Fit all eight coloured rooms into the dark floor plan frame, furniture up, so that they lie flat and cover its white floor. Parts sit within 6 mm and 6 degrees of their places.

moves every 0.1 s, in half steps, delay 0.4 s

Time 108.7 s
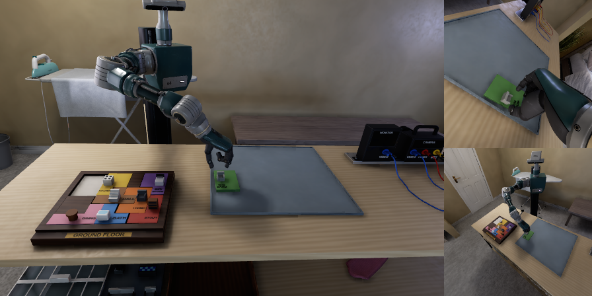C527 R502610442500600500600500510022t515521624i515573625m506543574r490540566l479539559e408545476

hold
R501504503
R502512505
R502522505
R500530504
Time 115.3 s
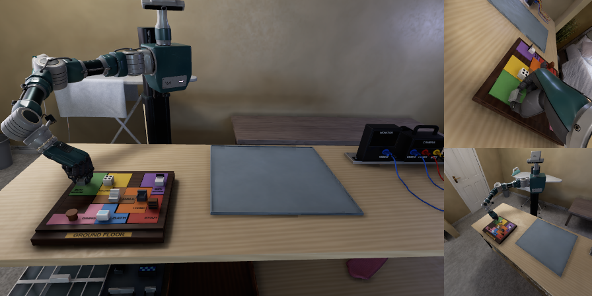C527 R393617423503600502600497508010t515530624i516566625m507545563r490543556l478542551e347551493

R500496504t500508498i501492498
Rt499500500i500499500
R500494504t500499500i500501500
Rt500498500i500501500
R501494503t500498500i500502500
R500494504t500498500i500503500
R501486513t500494500i500505500m500499504r500498504l500499503
R501474526t500497500i500501500m500498507r500499503
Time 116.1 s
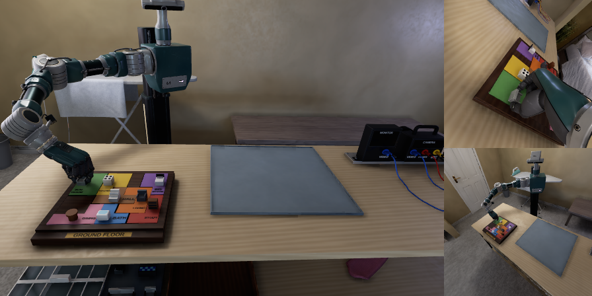C527 R393617423503600502600497508012t515529625i515567626m507545563r490543556l478542551e347551494

R502458541t501493500i500505500m500498507r500498507l501498506
R502446552t501489500i500510500m500500506r500499504l500499504
R503434565t501484500i500515500m500500505r500500504l500500503
R506428570t500482500i500517500r500500502l500500502
R506430570t500482500i500517500r500500502
